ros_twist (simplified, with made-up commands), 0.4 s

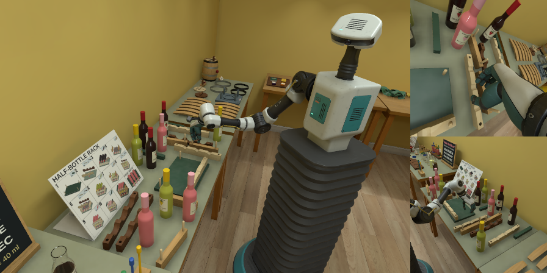R 416 -489 133, -7 13 -99, 22 -97 -14, 33, tips 15 23 124, 21 71 125, 4 72 126, -12 71 122, -28 73 109. Base. Camera 893 770 902, -34 -81 -48, -93 35 7

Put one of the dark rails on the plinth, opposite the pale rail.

twist: {linear: {x: -0.064, y: -0.195, z: 0.006}, angular: {x: 0.02, y: 0.02, z: -0.69}}
gripper: {position: 0.034}
thumb: {thumb_x: 0.000, thumb_y: 0.000, thumb_z: 0.000}
index: {index_x: 0.000, index_y: 0.000, index_z: 0.000}
middle: {middle_x: 0.000, middle_y: 0.000, middle_z: 0.000}
ring: {ring_x: 0.000, ring_y: 0.000, ring_z: 0.000}
little: {little_x: 0.000, little_y: 0.000, little_z: 0.000}
cmd_vel: {linear: {x: 0.000, y: 0.000}, angular: {z: 0.000}}
